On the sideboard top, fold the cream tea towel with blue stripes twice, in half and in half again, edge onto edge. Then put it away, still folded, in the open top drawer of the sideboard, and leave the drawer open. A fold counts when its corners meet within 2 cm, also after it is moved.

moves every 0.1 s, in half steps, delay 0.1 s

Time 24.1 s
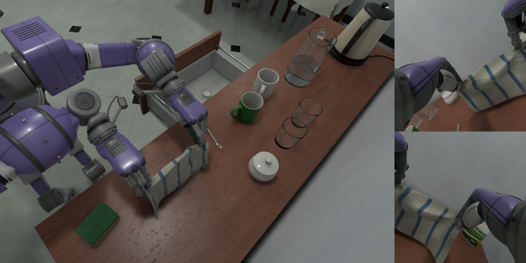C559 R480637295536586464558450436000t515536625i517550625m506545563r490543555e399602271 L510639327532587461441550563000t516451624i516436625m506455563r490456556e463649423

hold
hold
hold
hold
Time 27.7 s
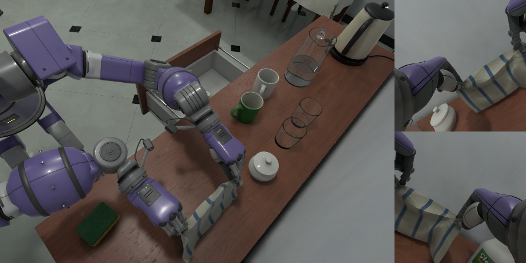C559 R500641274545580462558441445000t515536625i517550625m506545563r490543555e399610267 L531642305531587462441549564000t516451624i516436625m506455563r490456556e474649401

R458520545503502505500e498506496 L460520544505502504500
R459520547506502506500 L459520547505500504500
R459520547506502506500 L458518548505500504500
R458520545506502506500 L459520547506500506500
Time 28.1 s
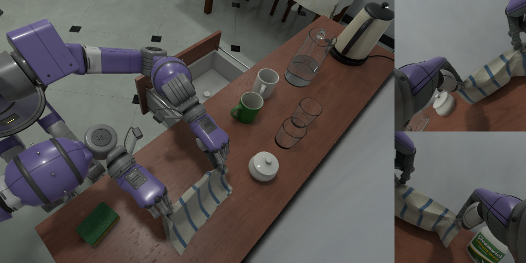C559 R492645283543583463559444442000t515536625i517550625m506545563r490543555e399611267 L522646315530589464440546565000t516451624i516436625m506455563r490456556e470645414

R462522543506502506500 L463522545506500506500
R465522540506502506500 L465522540506500506500
R467526536507502508500 L464526535507502508500e474484541
R467532536507504510500 L464532535509502509500e476532522
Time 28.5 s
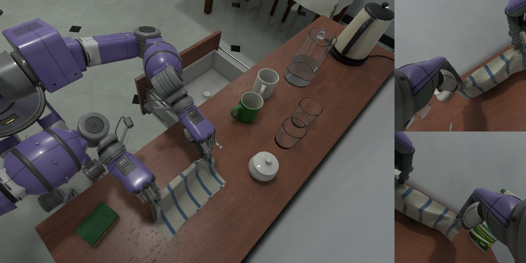C559 R483649292539586466561448440000t515536625i517550625m506545563r490543555e399612268 L514651323526591468439542567000t516451624i516436625m506455563r490456556e464637426

R468540538510504510500 L467540540509500509500
R470540537510504510500 L469540539509500509500
R469542535510504510500 L470542537512500509500
R470542532510504510500 L471540534512500509500
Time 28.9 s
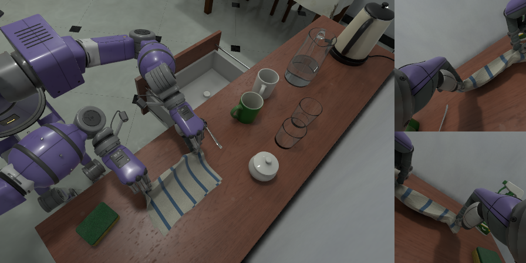C559 R476658300532590471562457435000t515536625i517550625m506545563r490543555e401616270 L506659331520594473437534570000t516451624i516436625m506455563r490456556e458648429

R472538529510502510500 L473536530509500509500
R476532527510502510500 L474532528509500509500
R476530527509502509500 L476530527508500507500
R478530526507500508500 L477528524508498507500
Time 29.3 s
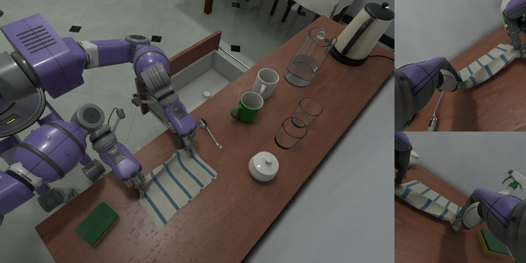C559 R471665306525594477564466431000t515536625i517550625m506545563r490543555e403620271 L500666338515597479435525572000t516452624i516436625m506455563r490456556e453655431

R483522518506500506500 L483522518
R492510507 L493510508504500503500
hold
hold
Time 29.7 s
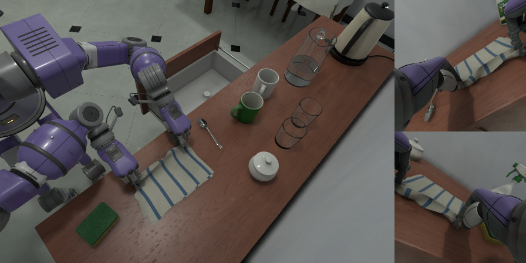C559 R467669309522596480565471430000t515536625i517550625m506545563r490543555e403622272 L497670341512598483434521572000t516452624i516436625m506455563r490456556e451656432

R499500503 L500500500
R493496508500502500500 L497500504499506498500
R486494517500506500500 L495498507496510497500
R482494521500508500500 L494498510495512496500
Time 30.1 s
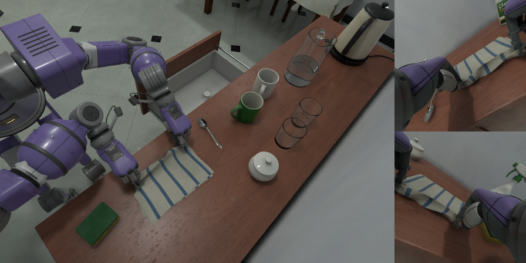C559 R467669310522596480564471429000t515536625i517550625m506545563r490543555e404622273 L497670342512598482436522574000t516452624i516436625m506455563r490456556e449658432

R481498524497508499500 L492500511494512497500
R482502521497508499500e510512519 L492502511494514497500
R484504520497506499500 L494504510495512496500
R491502512
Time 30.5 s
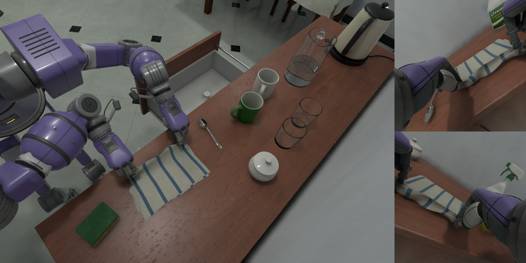C559 R463668315521595478560469426000t515536625i517550625m506545563r490543555e406623277 L496670344513596477444527578000t516452624i516436625m506455563r490456556e444662434

R496500505500502500500
L500500500
hold
hold
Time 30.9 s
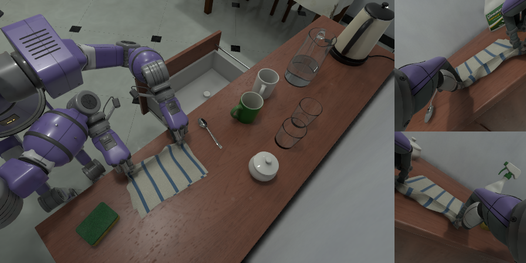C559 R462669316521595477559469425000t515536625i517550625m506545563r490543555e406624278 L495670344514596476445527579000t516452624i516436625m506455563r490456556e444663434

R496472502509498509500e493470488 L495470503508498507500
R492444502521496518500e486438478 L488440504517496514500
R489428501528494523500e478420476 L485424506521494518500
R488426502529494525500 L483422507522494520500
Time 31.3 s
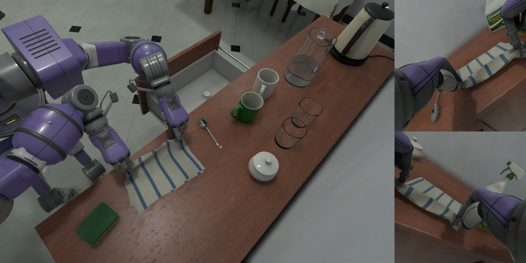C559 R460660317511599490563485424000t515536625i517550625m506545563r490543555e404613274 L493660345506599486441515580000t516452624i516436625m506455563r490456556e452652433

R487428505529494525500 L481424508522494520500
R482438505529494528500e471422488 L479432511524494519500
R480438506529496528500e467408493 L475432513524494519500
R473438510529496525500e467426493 L467436518522494520500
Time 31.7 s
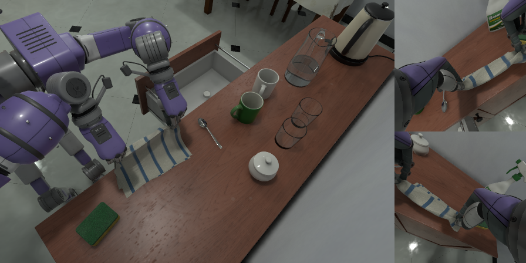C559 R455644319490599513566517427000t515536625i517550625m506545563r490543555e398599272 L487643349491599504437491577000t516452624i516436625m506455563r490456556e462630431

R468450513529494525500e470448491 L461444521522494520500
R466456514530494527500e471454493 L458452523524494519500
R463460515530494527500e474462494 L452456526524496519500
R459466517529496525500e477472492 L449462528522496520500
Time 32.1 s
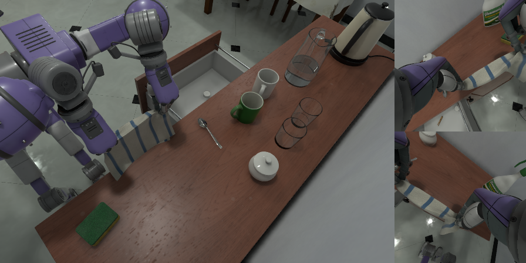C559 R447634323471590533563544436000t515536625i517550625m506545563r490543555e392590270 L477633354477595520437470571000t516452624i516436625m506455563r490456556e464617428

R457480521527496524500e484490488 L446474531521494518500
R459500525522496520500e494510485 L452496533517494516500
R468526524514498513500e505528484 L463522529512498509500
R476540522e509532486 L474536523505500504500
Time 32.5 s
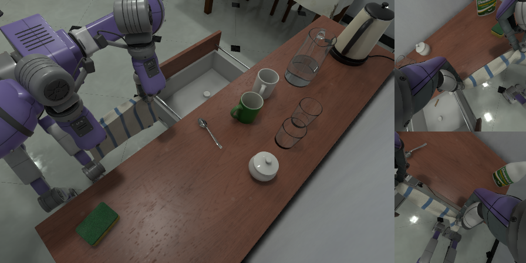C559 R439634328461581543559558444000t515536625i517550625m506545563r490543555e391590267 L468633360468590528438457566000t516452624i516436625m506455563r490456556e463615428

R486530512 L486530512
hold
hold
hold
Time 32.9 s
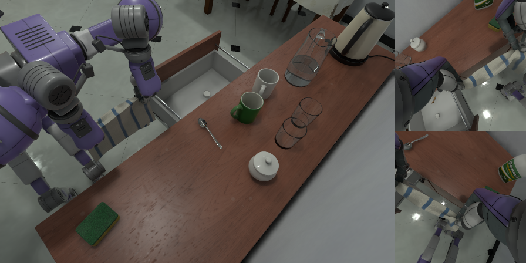C559 R437638329460581544558559444000t515536625i517550625m506545563r490543555e391593266 L466636362468590529438457566000t516452624i516436625m506455563r490456556e463620429

hold
hold
hold
hold
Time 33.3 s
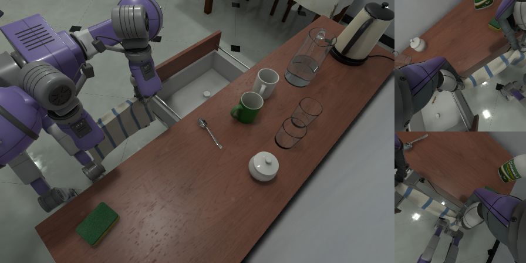C559 R437638329460581544558559444000t515536625i517550625m506545563r490543555e391593266 L466636362468590529438457566000t516452624i516436625m506455563r490456556e463620429

hold
hold
hold
hold
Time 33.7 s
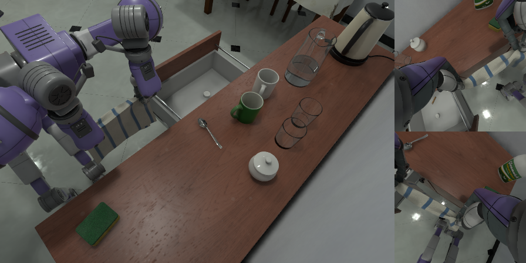C559 R437638329460581543558559444000t515536625i517550625m506545563r490543555e391593266 L466636362468590529438457566000t516452624i516436625m506455563r490456556e463620429

hold
hold
hold
hold
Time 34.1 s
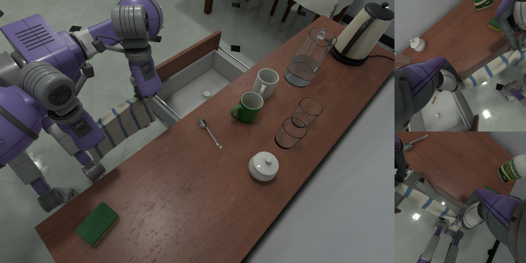C559 R437638329460581543558559444000t515536625i517550625m506545563r490543555e391593266 L466636362468590529438457566000t516452624i516436625m506455563r490456556e463620429

hold
hold
hold
hold
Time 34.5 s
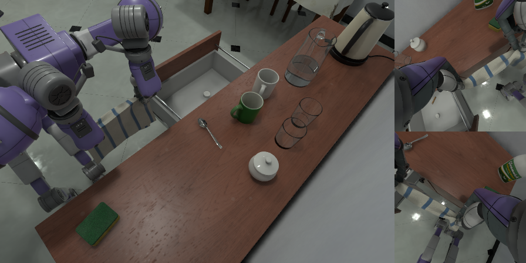C559 R437638329460581543558559444000t515536625i517550625m506545563r490543555e391593266 L466636362468590529438457566000t516452624i516436625m506455563r490456556e463620429

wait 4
R500506500 L500504500
R500528500498500496500 L500528500501500502500
R498554501494500494500 L500556500504500503500
R499570503491500491500 L500572500505500504500
R500576500491500491500 L502576499
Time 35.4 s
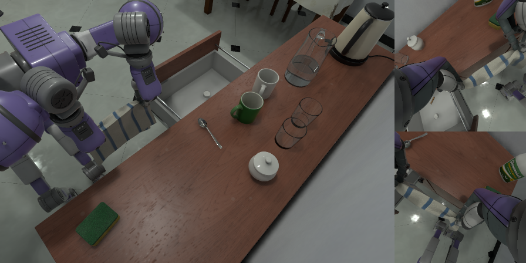C559 R437648329463584540560554442000t515536625i517550625m506545563r490543555e392596265 L466646362466589531439454565000t516452624i516436625m506455563r490456556e463626430

R504572495493500490500 L504572495502500504500
R509568491493500492500 L510570490504500503500
R521550480494500494500 L522552477
R531532469e500508496 L532532467
